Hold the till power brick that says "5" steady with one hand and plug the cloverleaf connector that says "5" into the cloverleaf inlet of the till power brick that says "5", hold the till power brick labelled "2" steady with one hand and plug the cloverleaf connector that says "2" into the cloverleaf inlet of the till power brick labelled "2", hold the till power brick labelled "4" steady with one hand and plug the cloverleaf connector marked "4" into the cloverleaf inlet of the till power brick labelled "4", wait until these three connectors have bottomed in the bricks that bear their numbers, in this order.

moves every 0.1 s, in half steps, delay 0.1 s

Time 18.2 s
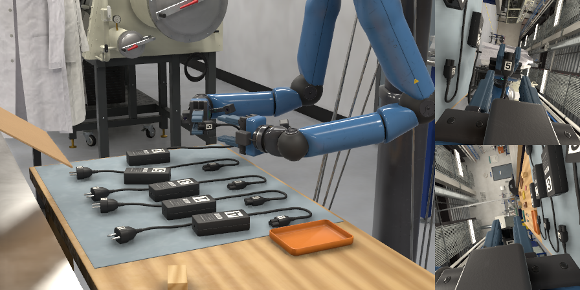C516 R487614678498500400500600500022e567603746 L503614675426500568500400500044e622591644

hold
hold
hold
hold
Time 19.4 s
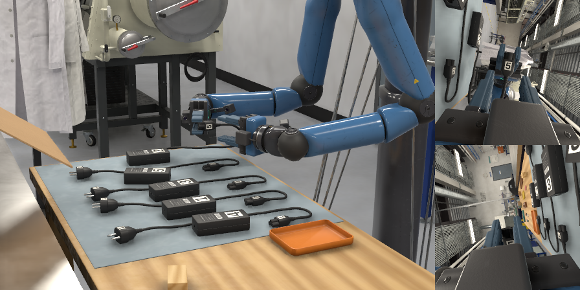C516 R487614678498500400500600500022e567603746 L503614675426500568500400500044e622591644

L475500521
L475500521
L477500520500502500500
R502498499 L480500517
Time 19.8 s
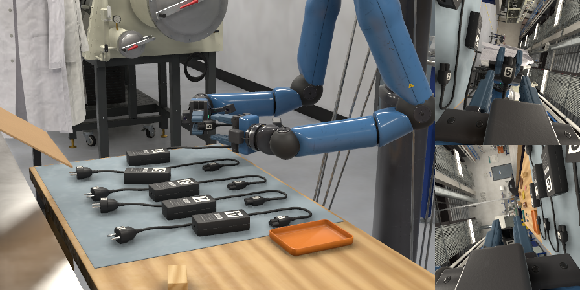C516 R487614678498500400500600500022e567603746 L498614680426500568500400500044e618593638

L488500510
hold
hold
L502498499500500500460
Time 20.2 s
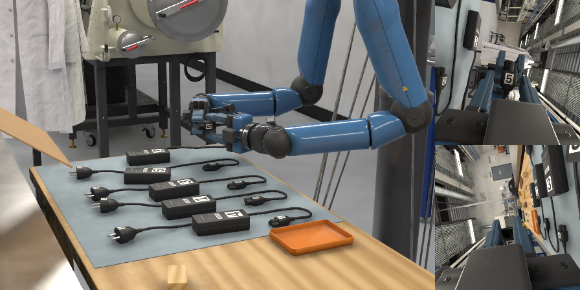C516 R487613678498500400500600500022e567603746 L495614682427500568500400500044e615594636

L500498500500500500460
L500500500500500500460
hold
L500500500500500500470
hold
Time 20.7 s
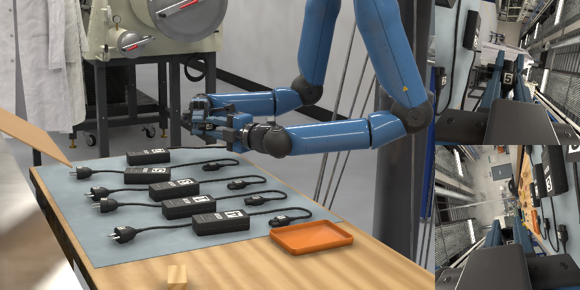C516 R487614678498500400500600500022e567603746 L495614682427500568500400500024e615594636

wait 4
R500500500500500500523
hold
hold
hold
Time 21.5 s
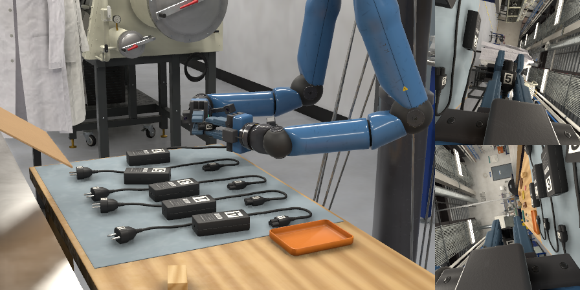C516 R487614678498500400500600500036e567603746 L495614682427500568500400500024e615594636

hold
hold
R498500513502500499500
R495502537506500500500
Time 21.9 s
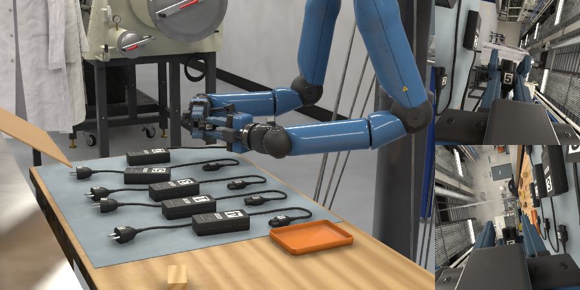C516 R487614678498500400500600500045e567603746 L495614682427500568500400500024e615594636

R490506541517500501523 L500500500498500501500
R483512518530502501500 L502502499491500499500
R478514497536502501500 L501504497487502498500
R477514486538502500500 L501506496482502497500
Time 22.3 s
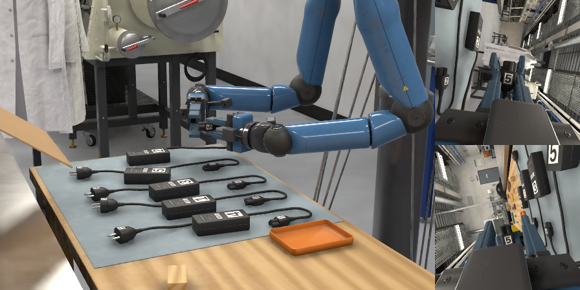C516 R484616684497516401499599516045e566603746 L495614682427503568500400505024e615594636

R476514485539502502500 L501508496476504497500
R474514485537502503500 L503510497469506495500
R474512485536502501500 L503512497465506495500
R477512486538504500500 L502514493465506495500
